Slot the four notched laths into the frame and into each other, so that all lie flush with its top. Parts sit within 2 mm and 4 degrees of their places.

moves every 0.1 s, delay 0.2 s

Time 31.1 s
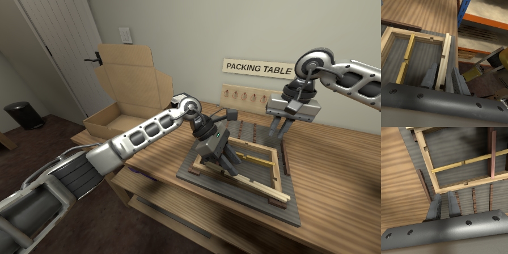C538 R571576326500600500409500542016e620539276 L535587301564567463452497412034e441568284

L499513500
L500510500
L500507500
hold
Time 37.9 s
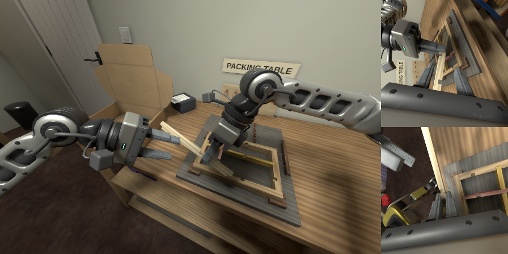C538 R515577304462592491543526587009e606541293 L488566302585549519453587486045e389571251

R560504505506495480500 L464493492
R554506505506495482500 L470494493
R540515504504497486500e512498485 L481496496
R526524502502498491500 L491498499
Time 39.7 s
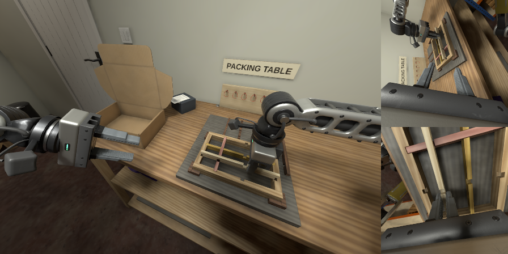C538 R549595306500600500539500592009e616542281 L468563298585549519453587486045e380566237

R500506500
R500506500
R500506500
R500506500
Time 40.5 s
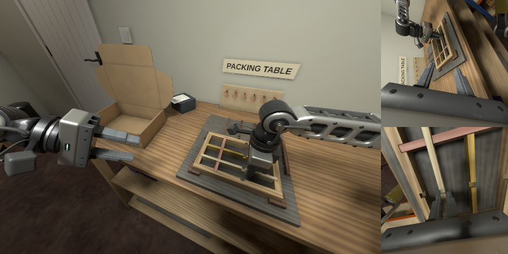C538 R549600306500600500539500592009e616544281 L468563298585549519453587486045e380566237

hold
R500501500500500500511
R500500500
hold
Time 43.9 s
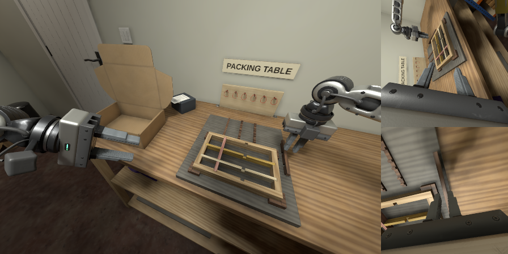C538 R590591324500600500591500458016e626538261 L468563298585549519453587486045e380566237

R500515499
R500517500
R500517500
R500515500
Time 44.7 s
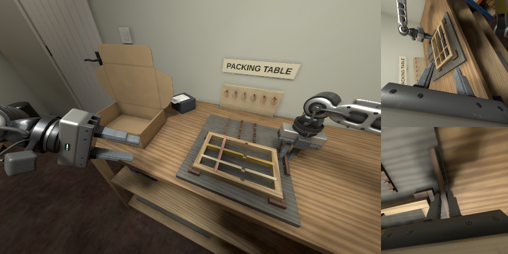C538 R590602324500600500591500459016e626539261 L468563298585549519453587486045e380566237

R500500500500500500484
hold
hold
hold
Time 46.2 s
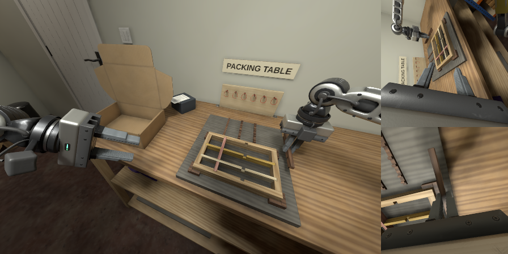C538 R585591323500600500591500459009e625539264 L468563298585549519453587486045e380566237

R452500492500499500500
R451500492
R453502491
R460504493
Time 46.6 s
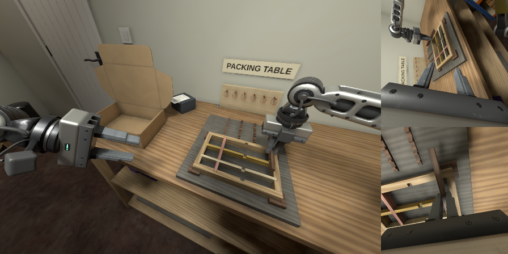C538 R566591320501600500592499460009e620540275 L468563298585549519453587486045e380566237

R469506495
R481507497
R491506499
hold
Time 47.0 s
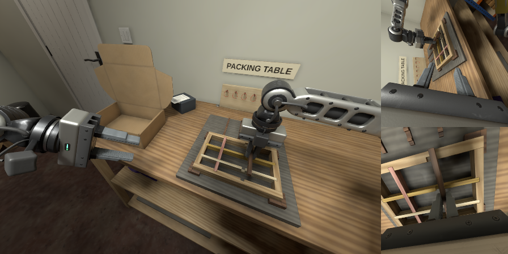C538 R550593317501600500592499460009e613542285 L468563298585549519453587486045e380566237

R500501500
R500500500
hold
hold
R500501500
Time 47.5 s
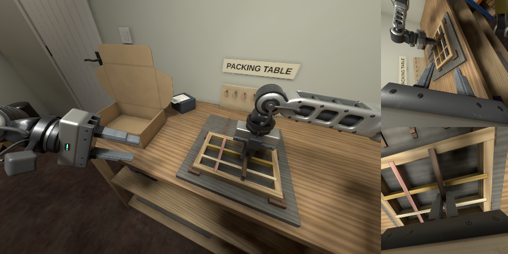C538 R548594317500600500592500460009e613543285 L468563298585549519453587486045e380566237

R500503500
R501505500
R501506500
R500506500
R500505500
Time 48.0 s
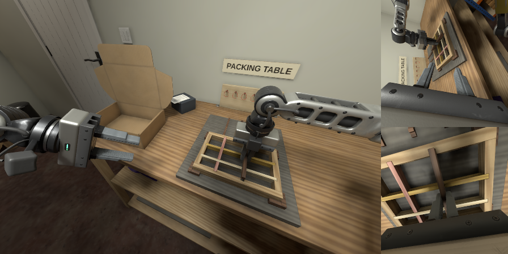C538 R549596317500600500592500460009e613543285 L468563298585549519453587486045e380566237

R500505500
R500506500
R500506500
R500506500
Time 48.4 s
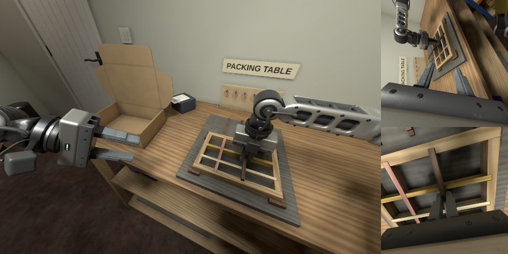C538 R549598317500600500592500460009e613544285 L468563298585549519453587486045e380566237

R500505500
R500504500
hold
hold
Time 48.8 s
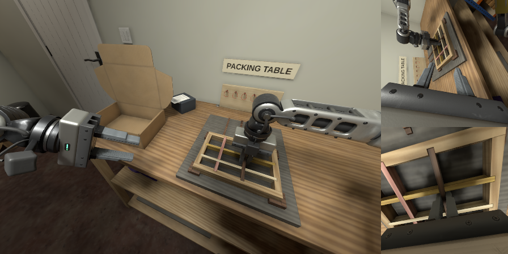C538 R549600317500600500592500460009e613545285 L468563298585549519453587486045e380566237

R500501500500499500511
R500500500
R500499500
hold
hold
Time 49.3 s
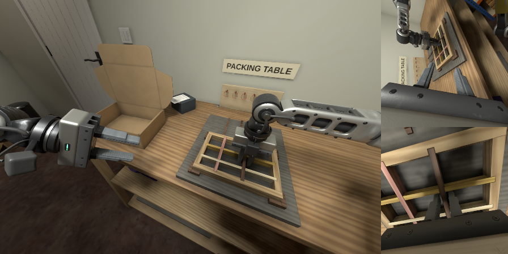C538 R549600317500600500592500461020e613545285 L468563298585549519453587486045e380566237

hold
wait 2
R500493500
R500484500500500500510
R501470500e500488501
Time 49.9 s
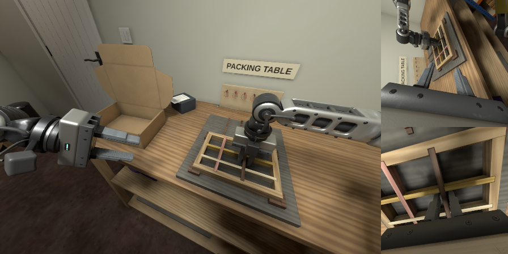C538 R549599317500600500592500461020e613545285 L468563298585549519453587486045e380566237

R504460501500501500530e501484500
R512455502
R518457504500500500500
R516467503
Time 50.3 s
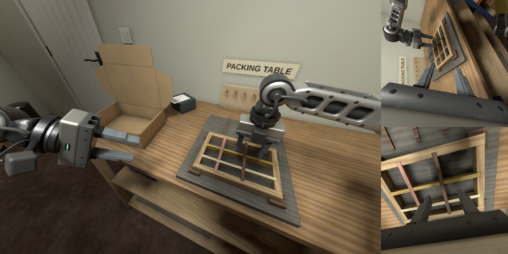C538 R551583317500600500592500460060e614539284 L468563298585549519453587486045e380566237

R510479502
R504490501
R501497501
hold
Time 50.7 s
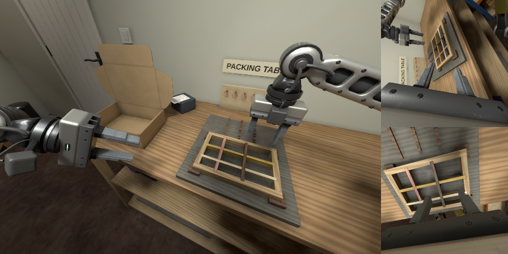C538 R556572318500600500592500460060e615536282 L468563298585549519453587486045e380566237

R500500500
hold
hold
hold
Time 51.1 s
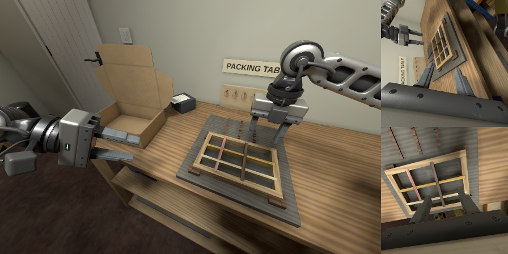C538 R556572318500600500592500460060e615536282 L468563298585549519453587486045e380566237

hold
hold
hold
hold
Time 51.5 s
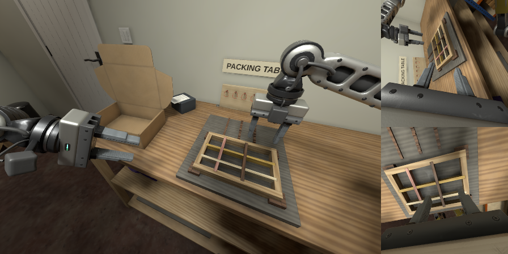C538 R556572318500600500592500460060e615536282 L468563298585549519453587486045e380566237

done
